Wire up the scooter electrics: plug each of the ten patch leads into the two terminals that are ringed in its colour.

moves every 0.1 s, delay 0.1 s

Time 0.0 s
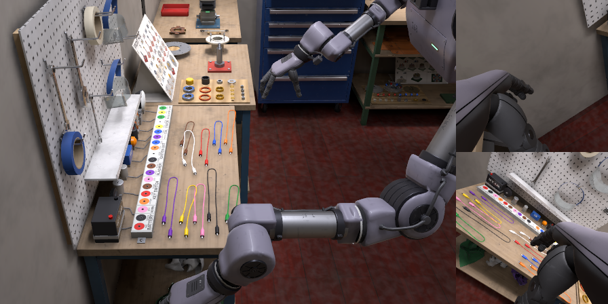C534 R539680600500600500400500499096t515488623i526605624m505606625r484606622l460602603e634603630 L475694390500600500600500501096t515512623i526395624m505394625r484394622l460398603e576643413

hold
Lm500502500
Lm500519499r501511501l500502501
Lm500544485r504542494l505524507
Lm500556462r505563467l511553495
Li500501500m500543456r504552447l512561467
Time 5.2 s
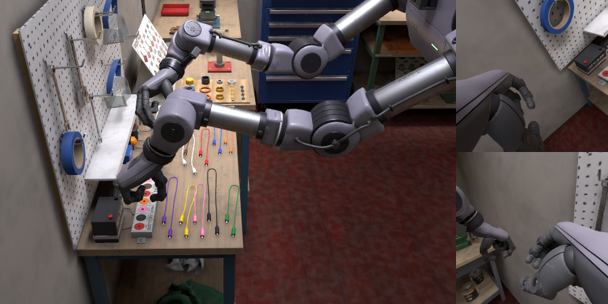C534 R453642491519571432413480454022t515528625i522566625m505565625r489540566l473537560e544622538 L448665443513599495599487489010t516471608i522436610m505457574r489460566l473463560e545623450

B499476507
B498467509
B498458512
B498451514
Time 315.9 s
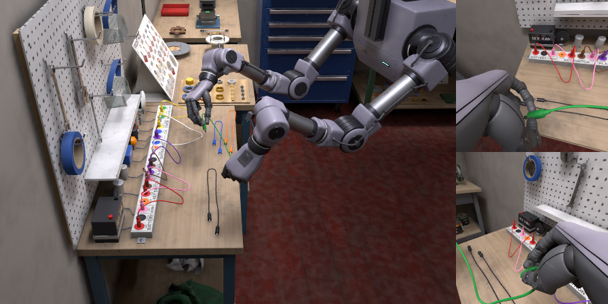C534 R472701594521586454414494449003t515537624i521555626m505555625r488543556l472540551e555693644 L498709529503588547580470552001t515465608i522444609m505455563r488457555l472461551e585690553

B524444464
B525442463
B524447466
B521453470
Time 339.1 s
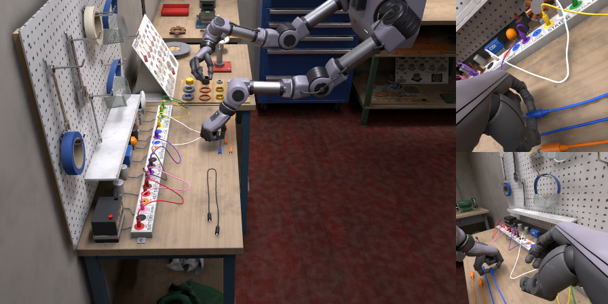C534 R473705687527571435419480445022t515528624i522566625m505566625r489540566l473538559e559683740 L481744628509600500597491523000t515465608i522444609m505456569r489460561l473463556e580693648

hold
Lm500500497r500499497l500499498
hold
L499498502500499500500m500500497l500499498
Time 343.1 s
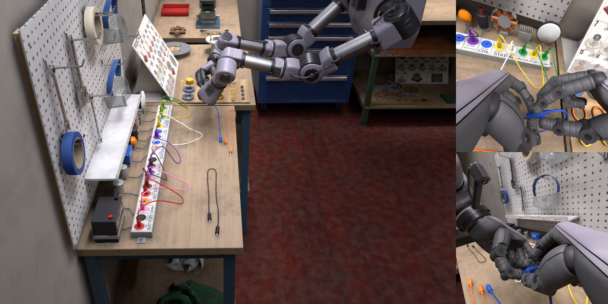C534 R477715680519564425416470454007t515535625i521557626m505556625r489540566l473538559e568693737 L478721677519563576584450520001t515465608i522444609m505455562r488457555l472460551e572681654

Rt500505499i500497499m500498499
Rt501513496i500494498m500496497r500500498l500500498
Rt502520493i499491497m500494496r500500497
Rt502518493i499491496m500493496l500500497
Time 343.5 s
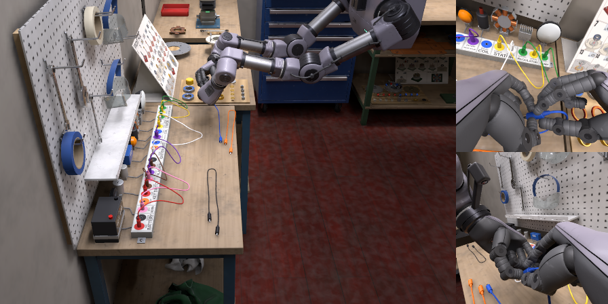C534 R477715680519564425416470454005t515536624i521556626m505555625r489540565l473538559e568693737 L478721677519563576584450520001t515465608i522444609m505455562r488457555l472460551e572681654

Ri499490496m500491496r500500497
Rt502517494r500500497l500500498 Lt501496498i499505498
Rl500500498 Lt500498499i500502499
Rt502518494i499489496r500500497l500500498 L500501499t500501500i500499500
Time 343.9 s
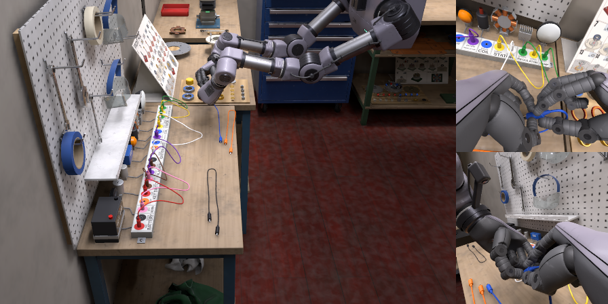C534 R477715680519564425416470454003t515537624i521555625m505555625r489540561l473538556e568693737 L478721677519563576584450520001t515465608i522444609m505455562r488457555l472460551e572681654

hold
Rt502519493r500501497l500501498 L500501498t500501500i500499500
Rl500501498 L500500494t500501500i500499500
Rm500491495r500501498l500501498 L500498489499500500500t500503500i500497500
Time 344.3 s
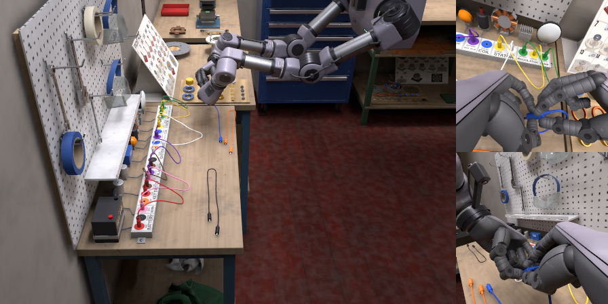C534 R477715680519564425416470454003t515537624i521555626m505555625r489540558l473538554e568693737 L478721677519563576584450520003t515466608i522442609m505455562r488457555l472460551e572681654

Rt503520492m500490495r500501499l500501498 L499496483497500501500t500505500i500494500m500501503r500501503l500501502
R500500502 L498497478495501502500m500501506r500501505l500501504
R497500512 L498500473489501504500r500501505l500501504
R494500523r500501499l500501499 L499504468482502506500t501501500m500500506r500501505l500501505
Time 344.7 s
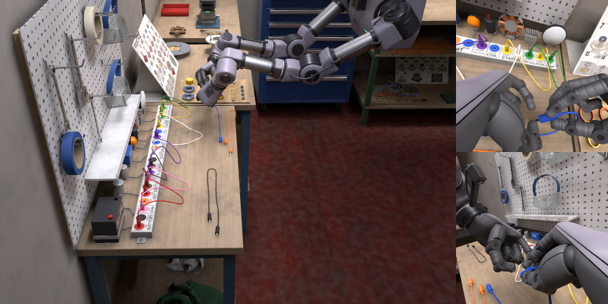C534 R477715680519564425416470454003t515537624i521555626m505555625r488542557l472539551e568693737 L478720670518566573585452522009t515470608i522437609m505455565r488458558l472461552e571681651

R493500527 L499507466476503508500m500500505r500501505l500501504
R494500523 L499509465473504509500m500501505r500501505l500501504
R497500512 L500509463471504509500r500501503
L501510463471504509500
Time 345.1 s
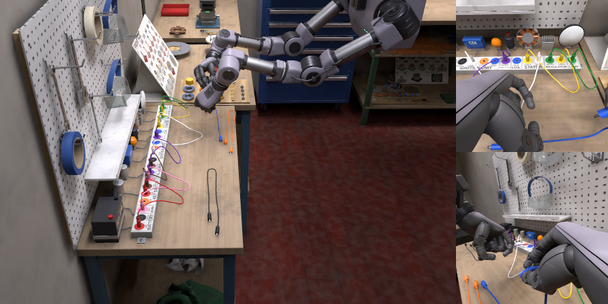C534 R475715689519564425416470454003t515537624i521555626m505555625r488543556l472540551e566692744 L477723655512586549590470530010t516471608i522436610m505456572r489459564l473462558e573684652

L501508466472504508500m500500501l500500501
R500500500 L501508469474504507500
L501506477480503505500
L501505485487502504500
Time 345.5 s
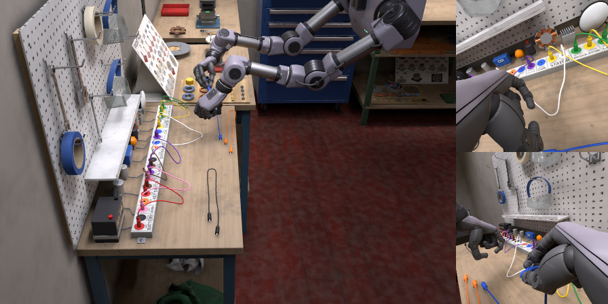C534 R475715690519564425416470454003t515537624i521555626m505555625r488543556l472540550e566692744 L477727640503599512594493532010t516471608i522436610m505457574r489460566l473462559e577689654

L500503493493501502500
hold
hold
hold
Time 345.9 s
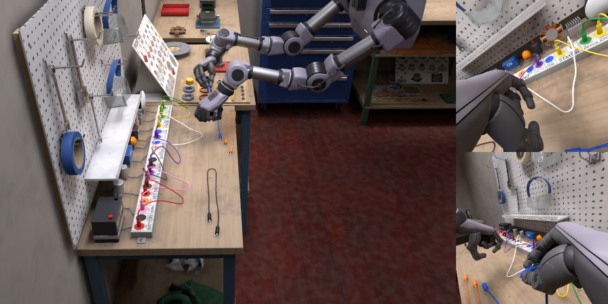C534 R475715690519564425416470454003t515537624i521555626m505555625r488543556l472540550e566692744 L477728635500600500595500531010t516471608i522436610m505456574r489460566l473462559e579691655

hold
Rt502519493i499488495
hold
R499499500
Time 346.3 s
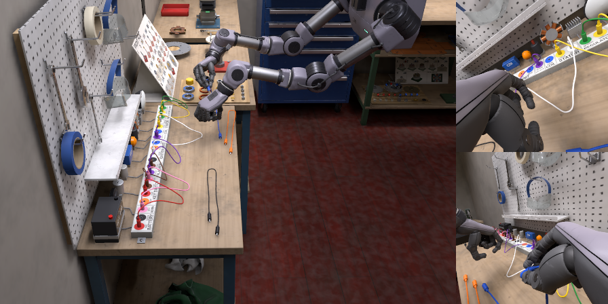C534 R475715690519564425416470454003t515537624i521555626m505555625r488543556l472540550e566692744 L477728635500600500595500531010t516471608i522436610m505456574r489460566l473462559e579691655

hold
hold
hold
hold
B491499500
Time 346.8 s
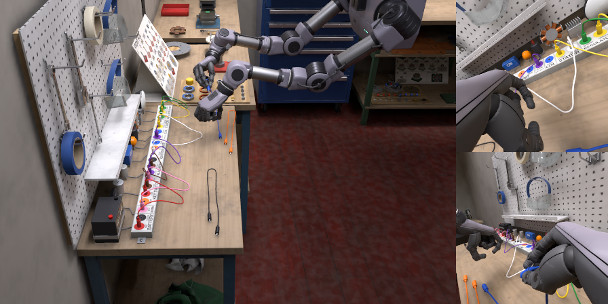C534 R474715690519564425416470454003t515537624i521555625m505555625r488543556l472540550e565692744 L477728635500600500595500531010t516471608i522436610m505456574r489460566l473462559e579691655

B479496500
B470494500
B473495500
B486498500
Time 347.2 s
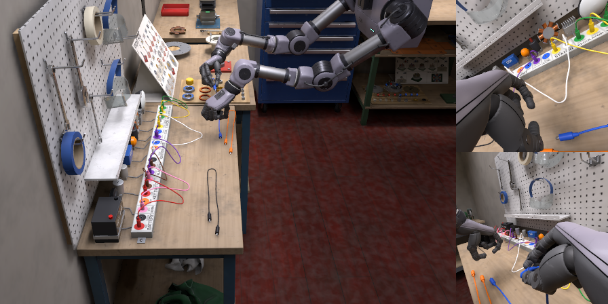C534 R483715693519564425416471454003t515537624i521555625m505555625r488543556l472540550e572692746 L485729638500600500595500531010t516471608i522436610m505456574r489460566l473462559e586690657

hold
R496497498
hold
hold
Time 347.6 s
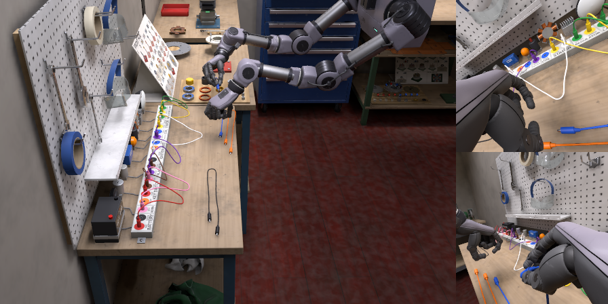C534 R484715693518564425416470454003t515537624i521555625m505555625r488543556l472540550e576692747 L486728638500600500595500531010t516471608i522436610m505456574r489460566l473462559e589691658

hold
hold
hold
hold
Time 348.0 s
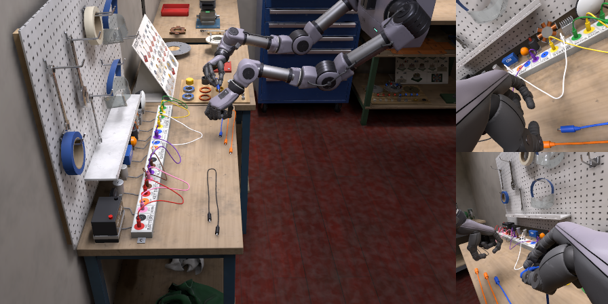C534 R484715693519564425416470454003t515537624i521555625m505555625r488543556l472540550e576692747 L487728638500600500595500531010t516471608i522436610m505456574r489460566l473462559e589691658

hold
hold
L500515504500504500500
L501530509500509500500
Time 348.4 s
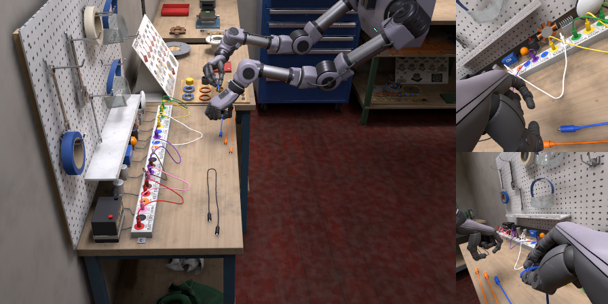C534 R484715693519564425416470454003t515537624i521555625m505555625r488543556l472540550e576692747 L487728638500600500595500531010t516471608i522436610m505456574r489460566l473462559e589691658

L502542512500511500500
L502542511500511500500
L501536508500508500500
L500526504
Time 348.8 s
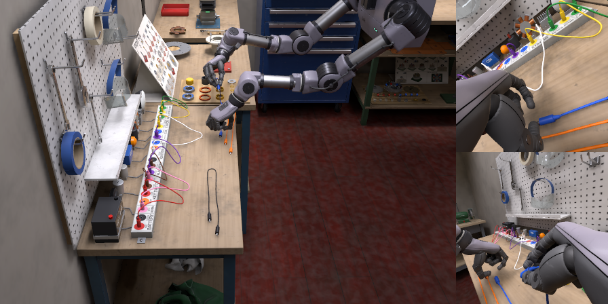C534 R485715693519564425416470454003t515537624i521555625m505555625r488543556l472540550e576692747 L487745643501600500599500516010t516471608i522436610m505456574r489460566l473462559e591693657

L500516501
L500509500
L500504500
hold
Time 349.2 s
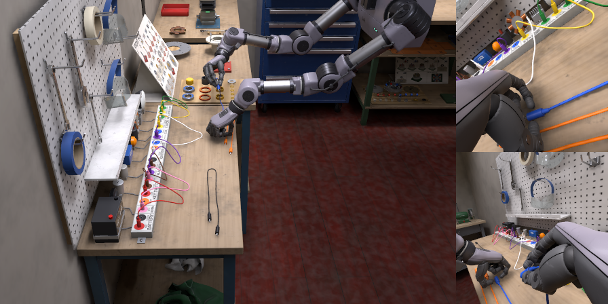C534 R484715693519564425416470454003t515537624i521555625m505555625r488543556l472540550e576692747 L487751643500600500599500515010t516472608i522436609m505456574r489460566l473462559e591692657

L500501500
hold
Lt500498500i500501500
Lt500495500i500504500
L500501499
Li500504500
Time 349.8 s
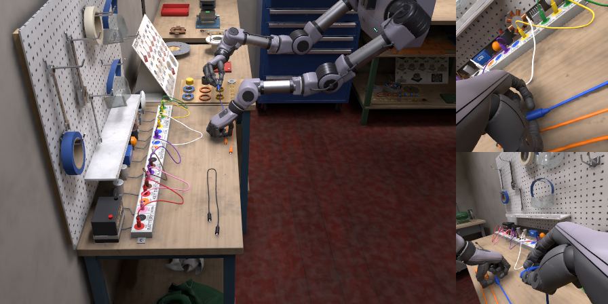C534 R484715693519564425416470454003t515537624i521555625m505555625r488543556l472540550e576692747 L487751643500600500599500515007t516470608i522439609m505456574r489460566l473462559e591692657

Lt500497500i500504500
Li500504500
Lt500497500i500504500
Lt500501500i500500501
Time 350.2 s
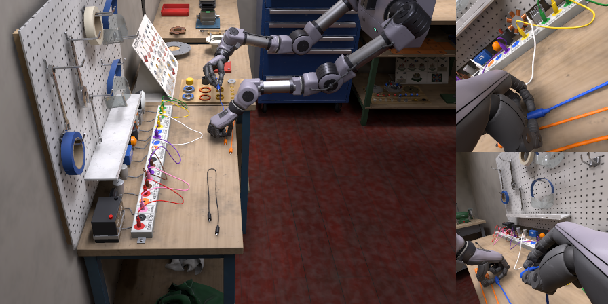C534 R484715693519564425416470454003t515537624i521555625m505555625r488543556l472540550e576692747 L487751643500600500599500515002t516467608i522443609m505456574r489460566l473462559e591692656

L500500500t500498499i500502499
L500496500t501495498i500505497m500500497r500500497l500500497
L501492500t501493498i500507497
L500487500m500500497r500500497
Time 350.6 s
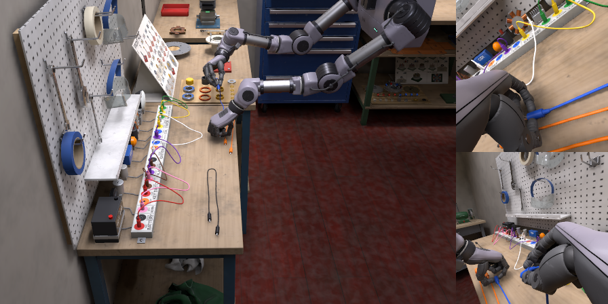C534 R485715693519564425416470454003t515537624i521555625m505555625r488543556l472540550e576692747 L487750643500600500599500515001t516467608i522444609m505456573r489460564l473462558e591692656

L500486500t501493498m500500497r500500497l500500498
L500487500m500500497l500500498
L500491500i499506497m500500497r500500497l500500498
Lm500500497r500499497l500500498
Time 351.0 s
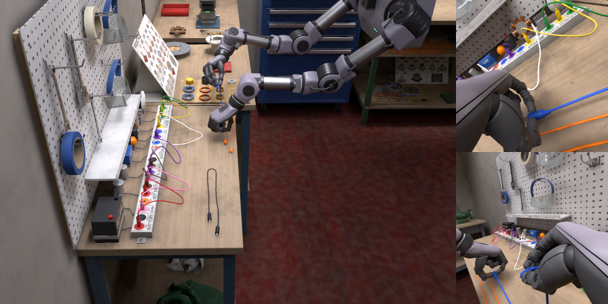C534 R484715693519564425416470454003t515537624i521555625m505555625r488543556l472540550e576692747 L487745643500600500599500515000t515466608i522445610m505456569r489460561l473462555e591693657

L500498500
Lm500500497r500499497l500499498
L500500500
R500499501501500500500 L500498499501500500500m500500497r500499498l500499498
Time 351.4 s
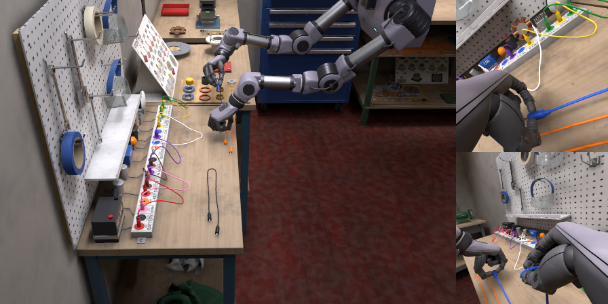C534 R484715693519564425416470454003t515537624i521555625m505555625r488543556l472540550e576692747 L487744643500600500599500515000t515466608i522445610m505456566r488459557l473462553e591693657

R501493504505503499500 L504485495506497498500
R503485508510506498500 L509469490512493495500
R505478512515509497500 L513454485517489493500m500499499r500499500l500499499
R505474515518511496500 L517445483521487492500
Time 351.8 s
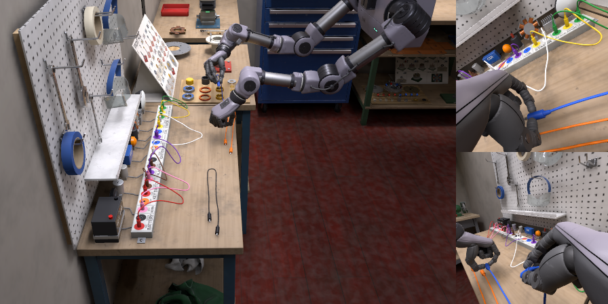C534 R486710697515572433412478457003t515537624i521555625m505555625r488543556l472540550e579695745 L491733640505599514597492523000t515466608i522445610m505456563r488458556l472461551e591693654

R504475516518511496500 L519443484522488491500
R504480514516510496500 L519448487520490491500
R503485511512507497500 L515461490515493493500
R502490507509505498500 L511473493511495495500
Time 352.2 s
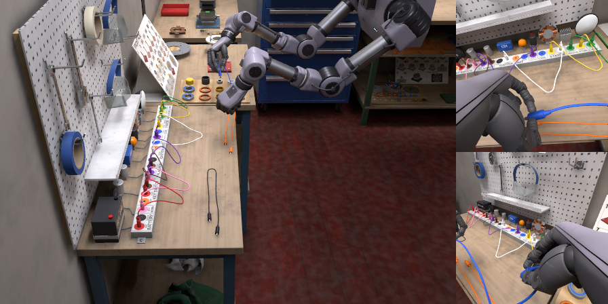C534 R487702703511584447406490466003t515537624i521555625m505555625r488543556l472540550e580694740 L497714636511591539591476532001t515466608i522445610m505455563r488457556l472460551e589692646

R501495504 L506487497
R500498501502501499500 L502495500502499498500
L500499500
hold
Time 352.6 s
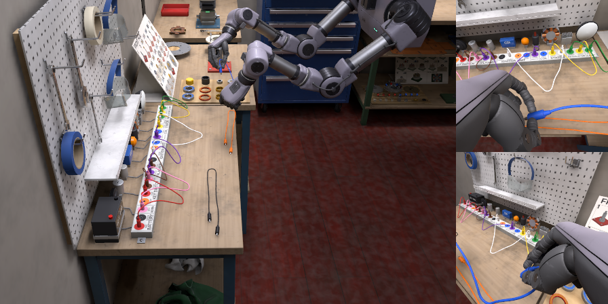C534 R487701704510587451405494469003t515537624i521555625m505555625r488543556l472540550e579693738 L500709635513588546589470533001t515466608i522445610m505455563r488457556l472460551e588690642

hold
hold
B501502500
B505507501
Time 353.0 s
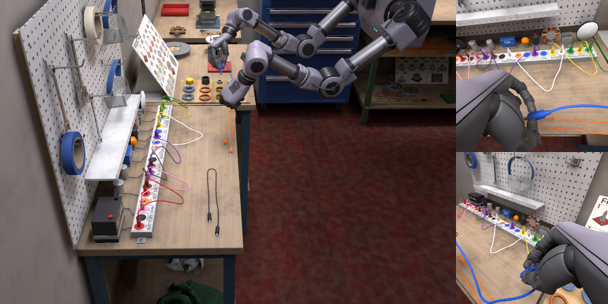C534 R487701704511587451405494469003t515537624i521555625m505555625r488543556l472540550e579693737 L500709635513588546589470533001t515466608i522445610m505455563r488457556l472460551e588690642

B511515501
B517524502
B522533503
B527540504
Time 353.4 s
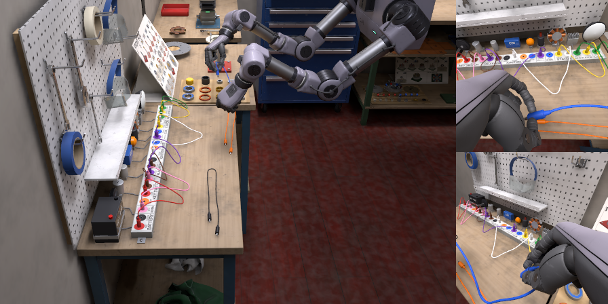C534 R483701696511587451405494468003t515537624i521555625m505555625r488543556l472540550e576693731 L496709627512588546589470534001t515466608i522445610m505455563r488457556l472460551e585690636

B531546504
B534550504
B537555505
B539557505
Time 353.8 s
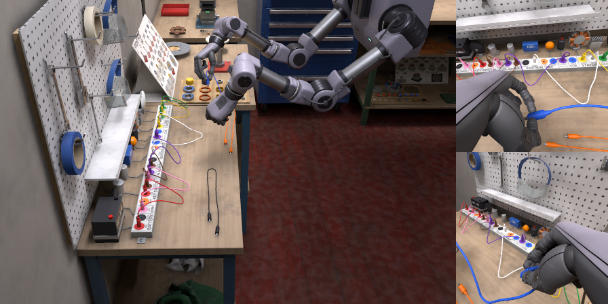C534 R473701673511587452406494467003t515537624i521555625m505555625r488543556l472540550e566693711 L486709604512588546589470535001t515466608i522445610m505455563r488457556l472460551e576690615

B541559505
B541559505
B540559505
B538557505
